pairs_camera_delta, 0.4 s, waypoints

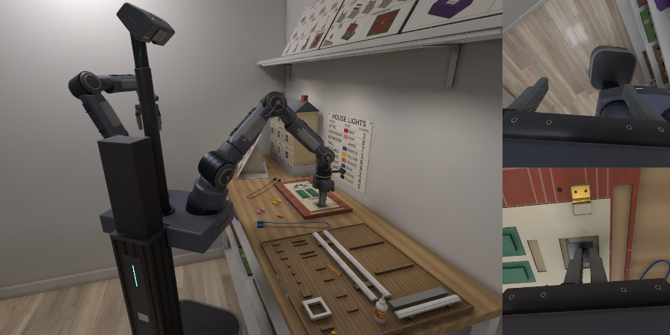R 322 159 1234, 3 95 32, 26 30 -92, 9. L -525 -205 1407, 3 95 32, 94 8 -34, 110. Base. Camera 1471, -3 -95 -32

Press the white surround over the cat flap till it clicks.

R: position x=-1 y=-19 z=-21 rotation rx=+0.0 ry=+0.0 rz=+0.0 grip=+40 | L: position x=+0 y=+0 z=+0 | base forward=+0 left=+0 turn_left=+0.0
